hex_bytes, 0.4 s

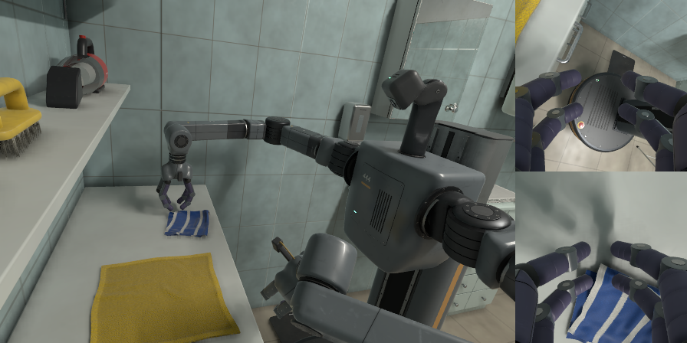R -255 545 1023, -4 100 7, 89 1 45, 22, tips 22 -21 176, 22 21 176, -22 22 176, -22 -21 176. L 129 491 562, -6 76 64, 73 -40 55, 45, tips 22 32 176, 22 -33 176, -22 -32 176, -22 32 176. Camera 1445, 4 35 94, 99 -11 0

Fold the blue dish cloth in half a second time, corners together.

7EA8158AF7F580180ADB18008008008008008008008008008008008007FF800800800800800B24800800800800800800800800800800800800
